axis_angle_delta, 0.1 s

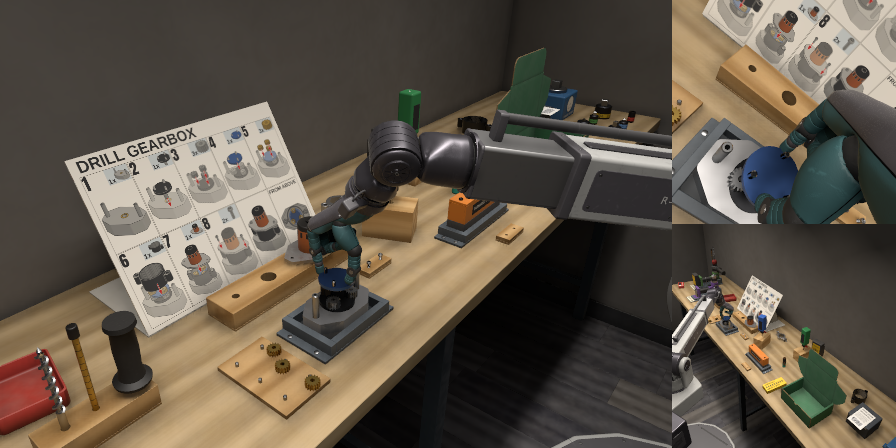R 678 208 98, -9 9 -99, 93 -35 -12, 23, tips 15 17 122, 15 77 123, 7 33 70, -8 29 64, -17 31 56. Base. Camera 444 892 575, 28 -83 -48, -95 -31 -1

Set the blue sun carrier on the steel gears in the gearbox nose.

position: 0.0 0.0 -0.4; gripper: 0.8; thumb: 0.2 1.9 -0.4; index: 0.2 -1.9 -0.2; middle: 0.0 0.0 0.0; ring: 0.0 0.0 -0.1; little: 0.1 0.0 0.1
